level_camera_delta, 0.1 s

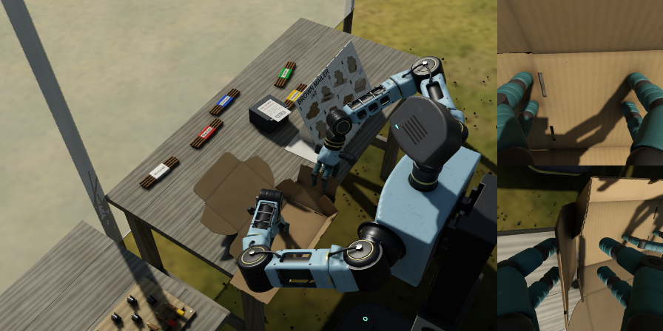R 174 1373 1141, -21 92 -33, -51 -39 -77, 40, tips 19 -28 131, 19 28 131, -19 28 131, -19 -28 131. L -3 1479 980, 0 100 0, 59 0 81, 100, tips 19 58 131, 19 -58 131, -19 -58 132, -19 58 132. Base. Camera 1495, -4 75 67, 100 6 0

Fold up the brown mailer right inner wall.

R462486461510500494499t500500500i500500500m500500500r500501500 L501511499500501501499t500500500i500500500m500507502r500499500 B500500500
